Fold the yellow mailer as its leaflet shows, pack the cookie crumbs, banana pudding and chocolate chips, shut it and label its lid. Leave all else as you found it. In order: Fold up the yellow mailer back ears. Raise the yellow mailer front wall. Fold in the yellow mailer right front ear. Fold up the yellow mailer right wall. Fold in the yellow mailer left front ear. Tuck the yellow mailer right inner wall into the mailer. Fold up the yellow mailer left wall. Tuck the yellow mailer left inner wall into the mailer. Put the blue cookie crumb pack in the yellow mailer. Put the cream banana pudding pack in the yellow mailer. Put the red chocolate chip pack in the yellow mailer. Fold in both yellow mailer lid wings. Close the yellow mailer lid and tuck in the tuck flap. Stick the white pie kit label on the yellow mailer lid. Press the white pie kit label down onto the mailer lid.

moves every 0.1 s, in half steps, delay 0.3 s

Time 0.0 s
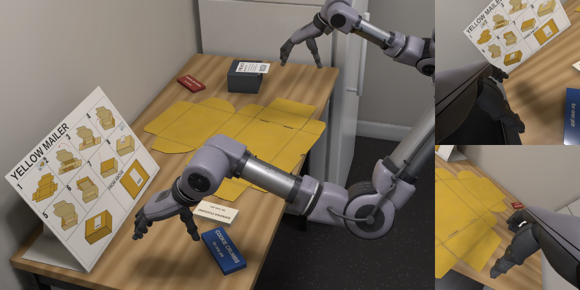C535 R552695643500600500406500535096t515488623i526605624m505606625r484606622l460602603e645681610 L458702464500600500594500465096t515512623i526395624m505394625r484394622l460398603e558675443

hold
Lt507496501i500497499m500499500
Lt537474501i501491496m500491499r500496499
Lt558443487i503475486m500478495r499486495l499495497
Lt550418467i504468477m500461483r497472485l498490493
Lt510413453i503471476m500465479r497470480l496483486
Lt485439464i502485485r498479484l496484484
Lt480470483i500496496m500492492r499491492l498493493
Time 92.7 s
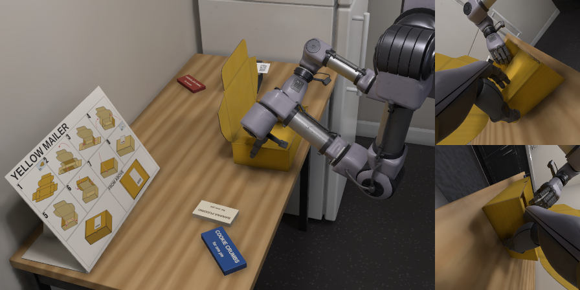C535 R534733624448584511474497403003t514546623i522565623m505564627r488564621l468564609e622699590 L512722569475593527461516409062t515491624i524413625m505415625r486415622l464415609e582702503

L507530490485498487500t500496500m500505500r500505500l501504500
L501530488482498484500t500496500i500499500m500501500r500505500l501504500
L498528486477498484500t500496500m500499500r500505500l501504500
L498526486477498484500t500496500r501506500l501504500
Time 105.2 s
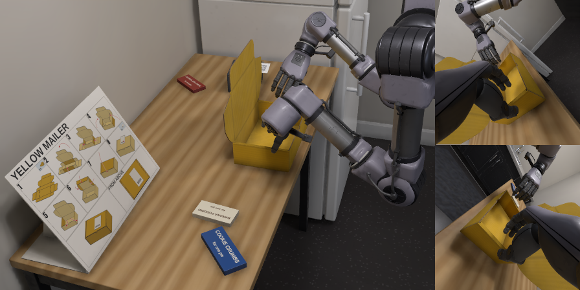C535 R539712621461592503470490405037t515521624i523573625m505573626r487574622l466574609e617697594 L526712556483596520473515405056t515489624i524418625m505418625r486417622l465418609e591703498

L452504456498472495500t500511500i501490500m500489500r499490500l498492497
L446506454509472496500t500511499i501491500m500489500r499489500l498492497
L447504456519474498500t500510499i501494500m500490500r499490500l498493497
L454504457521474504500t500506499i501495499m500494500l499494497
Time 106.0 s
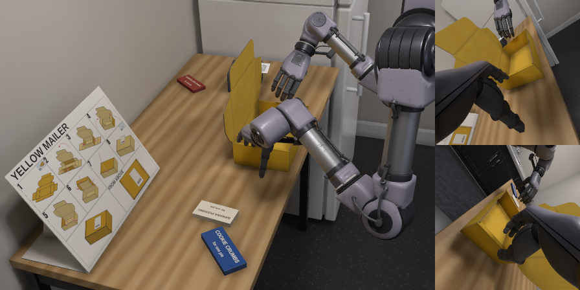C535 R539712621461592503470490405037t515521624i523573625m505573626r487574622l466574609e616697594 L508713539482597517511519402096t515512623i526395625m505394625r484393622l460399604e576697458

L442506454499462503500
L431506445499460498500
L431504444500460496500
L428504442502460495500
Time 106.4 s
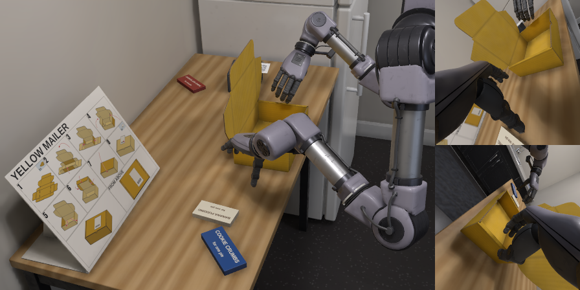C535 R539712622461592503470490405037t515521624i523573625m505573626r487574622l466574609e617697594 L498714530473596512535522409096t515512623i526395624m505394625r484393622l461399604e576694451

L427506441504462494500
L425506441504462494500
L428504442503460492500
L429504444501460493500
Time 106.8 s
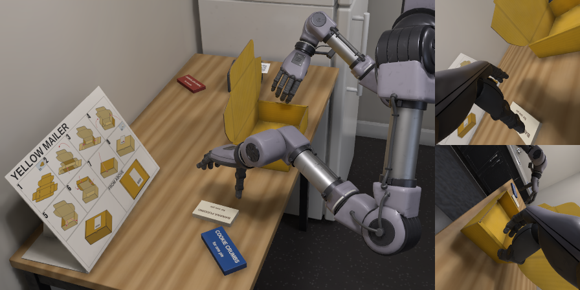C535 R539712621461592503470490405037t515521624i523573625m505573626r487574622l466574609e616697594 L485715520474596507557521421096t515512623i526395624m505394625r484393622l461399604e567686440

L425506441501460493500
L428506442504462494500
L427504441504460494500
L428504442501460493500
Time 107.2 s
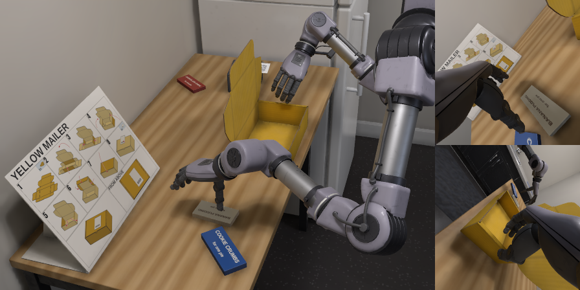C535 R539712621461592503470490405037t515521624i523573625m505573626r487574622l466574609e617697594 L468716506480598502580518443096t515512623i526395624m505394625r484393622l461399604e558680436

L428506442501460493500
L429506444502462495500
L428506442502462495500
L428506442503462492500
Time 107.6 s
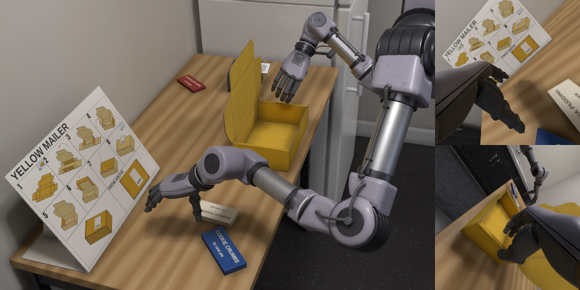C535 R539712621461592503470491405037t515521624i523573625m505573626r487574622l466574609e617697594 L453717493485599500594514469096t515512623i526395624m505394625r484393622l461399604e549678438

L429506444503460492500
L428506442503460492500
L429506444501462493500
L426506443501462493500
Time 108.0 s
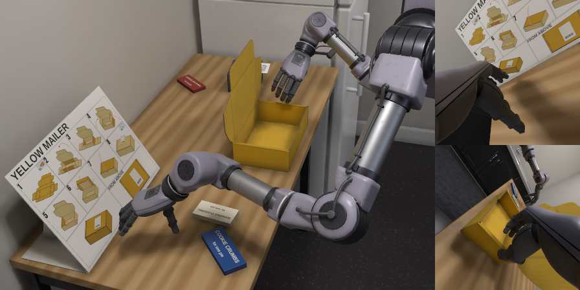C535 R539712621461592503470491405037t515521624i523573625m505573626r487574622l466574609e616697594 L438718481490600499600509497096t515512623i526395624m505394625r484393622l461399604e541678445

L426506443501460493500
L429506444501462493500
L433506449501464493500
L457504469500478496500
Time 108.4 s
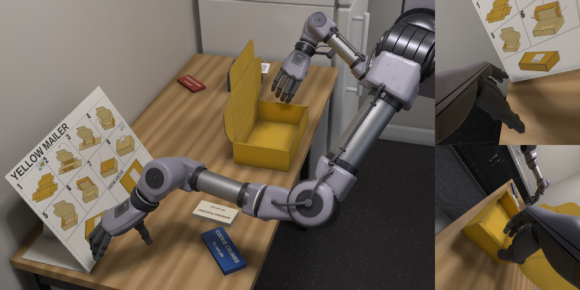C535 R539712621461592503470491405037t515521624i523573625m505573626r487574622l466574609e616697594 L422719469496600499597504525096t515512623i526395624m505394625r484393622l461399604e528677458

hold
hold
L501502502
L498500501500500500500
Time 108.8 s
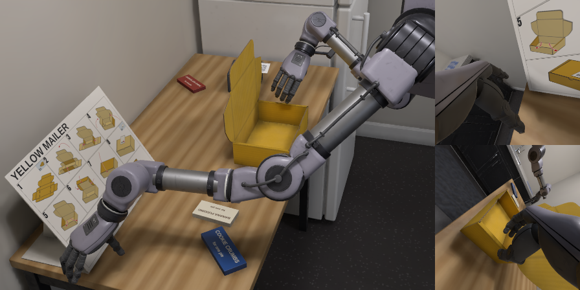C535 R539712621461592503470491405037t515521624i523573625m505573626r487574622l466574609e616697594 L413719461500600500591500541096t515512623i526395624m505394625r484393622l461399604e518671469

hold
B499499500
B496495500
B490487500
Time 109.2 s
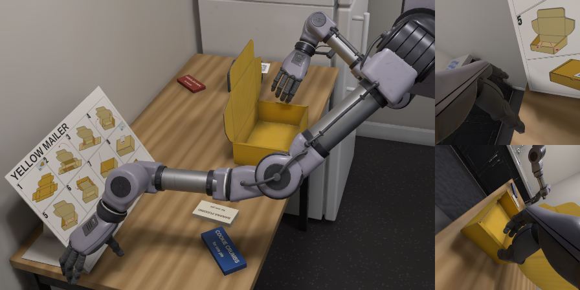C535 R539712621461592503470490405037t515521624i523573625m505573626r487574622l466574609e616697594 L414720461500600500591500541096t515512623i526395624m505394625r484393622l461399604e518671469

B482477500
B474467500
B468460500
B464454500
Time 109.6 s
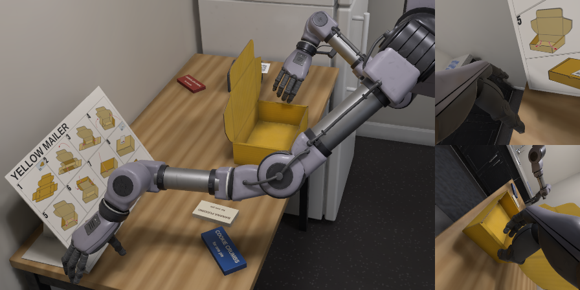C535 R543712622461592503470490405037t515521624i523573625m505573626r487574622l466574609e622697596 L417719462500600500591500541096t515512623i526395624m505394625r484393622l461399604e524671471

B461450500
B458447500
B458447500
L500500500 B460449500
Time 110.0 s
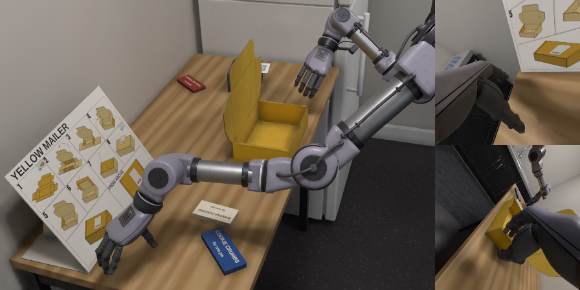C535 R564712629461592503470490405037t515521624i523573625m505573626r487574622l466574609e645697602 L439720469500600500591500541096t515512623i526395624m505394625r484393622l461399604e547671478

B462452501
B466457500
B470463500
B477471500
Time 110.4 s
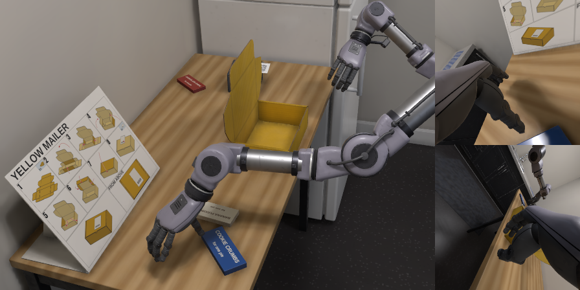C535 R591712637461592503470491405037t515521624i523573625m505573626r487574622l466574609e671697610 L466720477500600500591500541096t515512623i526395624m505394625r484393622l461399604e573671485

B484480500
B492489500
hold
hold
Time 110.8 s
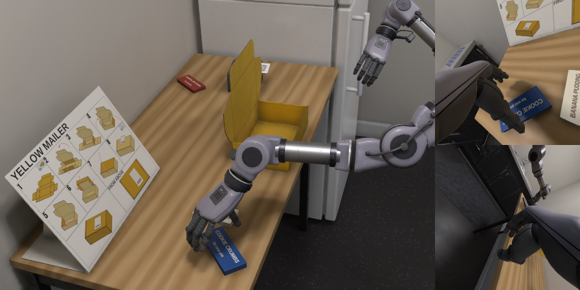C535 R610712642461592503470490405037t515521624i523573625m505573626r487574622l466574609e687697615 L485720482500600500591500541096t515512623i526395624m505394625r484393622l461399604e589671490

hold
hold
hold
hold
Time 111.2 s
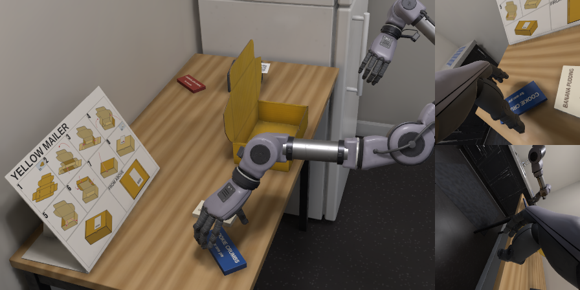C535 R610712642461592503470490405037t515521624i523573625m505573626r487574622l466574609e688697615 L485720483500600500591500541096t515512623i526395624m505394625r484393622l461399604e590671490

L500506500r500501500l500501501
L504536498t500497501i500504501m500504500r500504500l501504502
L505566498t500495501i500505501m500505500r500505500
L506564499i500504501m500505500r500504500
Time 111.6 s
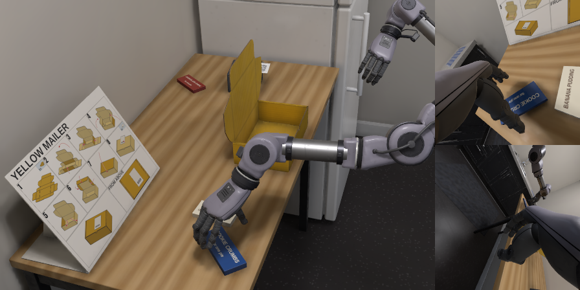C535 R611712643461592503470490405037t515521624i523573625m505573626r487574622l466574609e688697615 L485720483500600500591500541096t515512623i526395624m505394625r484394622l461400604e590671490

L502540499t500496501i500505500m500505500r500504500l500501501
L497528499t500494500i500505500m500505500r500505500l500501501
L498524501m500505500l501503501
L501514502t500496500i500504500m500505500r500505500l501504502
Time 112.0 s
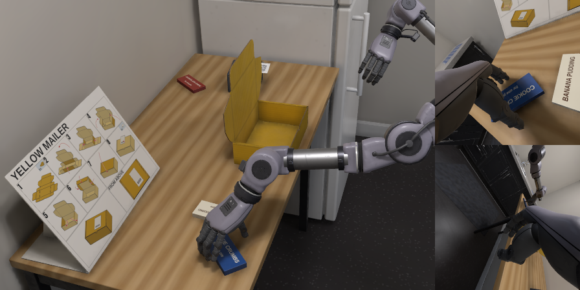C535 R611712643461592503470491405037t515521624i523573625m505573626r487574622l466574609e688697615 L486732482500600500591500541090t515506624i525402626m505401625r484400622l461403606e590672494

Lt500496500i500504500m500505500r500505500l500501501
Lt500495500i500504500m500505500r500505500l501502501
Li500504500m500505500r500505500l501503501
Lt500496500i500504500m500505500r500505500l501505502
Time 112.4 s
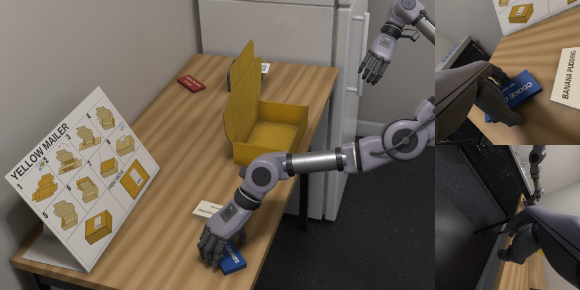C535 R611712643461592503470490405037t515521624i523573625m505573626r487574622l466574609e688697615 L486735482500600500591500541080t515501624i525407626m505406625r485406622l462407607e589672496

Lt499495500i500504500m500505500r500505500l501505501
Li500504500m500505500r500505500l501504500
Lt500496500i500504500m500505500r500505500l501504500
Lt500496500i500504500m500505500r500505500l501504500
